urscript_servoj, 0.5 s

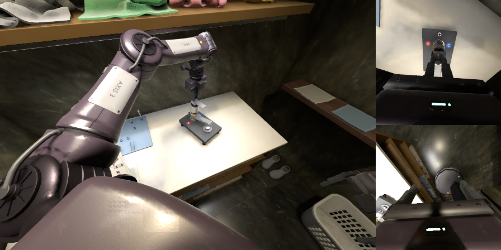R joints 157 67 -144 131 -84 23 -156, 356 -302 294, 0 0 -100, -87 -50 0, 110. L joints 108 18 -132 44 -76 38 7, 650 277 241, 0 0 -100, 95 -32 0, 16. Torso joints 819. Base. Camera 124 36 685, 56 31 -77, 48 -88 0
servoj([2.7467, 1.1615, -2.5100, 2.2917, -1.4583, 0.4076, -2.7173]) # right
rq_move(0) # right
servoj([1.8811, 0.3057, -2.3121, 0.7764, -1.3180, 0.6617, 0.1161]) # left
rq_move(217) # left
set_torso([0.819])
set_base([0.000, 0.000, 0.0000])

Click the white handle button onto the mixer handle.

servoj([1.8701, 0.3053, -2.3096, 0.7724, -1.3087, 0.6566, 0.1199]) # left
rq_move(255) # left
set_base([0.000, 0.000, 0.0004])
